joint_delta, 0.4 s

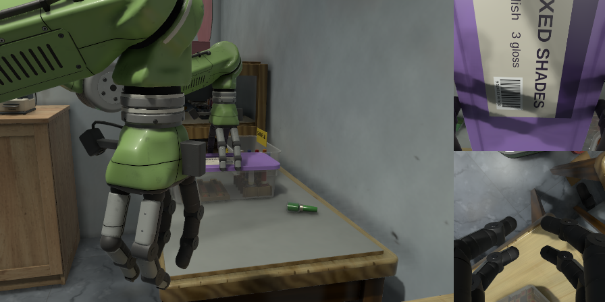R joints -24 -41 87 61 128 137 72, 389 -58 134, -1 0 -100, 17 99 0, 24, tips 18 -20 147, 18 20 147, -18 20 146, -18 -20 146. L joints 51 -19 64 62 54 -139 -62, 327 498 98, 0 -3 -100, -44 90 -3, 126, tips 18 81 141, 18 -82 141, -18 -82 141, -18 81 141. Torso joints 693. Base. Camera 533 -370 337, -21 95 -23, 97 22 1

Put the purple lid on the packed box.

R500501500499500500500501t500500500i500500500m500500500r500500500 L497495476534495505499500t500488504i500515506m500516506r500485506 B500500500
